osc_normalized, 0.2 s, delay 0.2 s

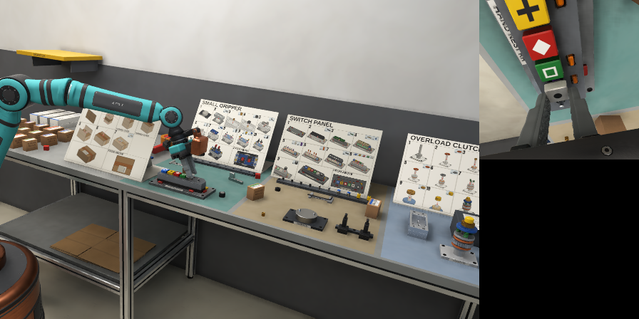R 489 -776 76, 2 -44 -90, 100 5 0, 23. Base. Camera -656 -1514 601, 86 40 -32, 45 -89 9

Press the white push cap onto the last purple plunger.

[-0.001, -0.005, -0.035, 0.000, 0.000, 0.000, 1.00, 0.000, 0.000, 0.000]
